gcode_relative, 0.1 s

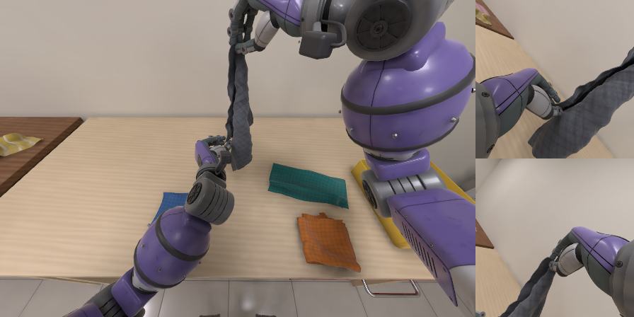R 527 -2 1213, 54 46 -71, 54 46 71, 0, tips 16 43 122, 21 58 124, 4 57 125, -12 55 122. L 525 40 973, 81 -50 -31, -53 -85 0, 9, tips 15 -33 125, 21 -57 125, 4 -58 125, -12 -57 122. Base. Head 0 48. Camera 172 0 1291, 67 0 -74, 0 -100 0

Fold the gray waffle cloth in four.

T2 G91 G1 X0.5 Y0.4 Z0.1 A0.0 B0.0 C0.0 S6.0
T2 M100 (thumb) 0.0 1.2 0.5
T2 M100 (ring) 0.0 2.3 0.0
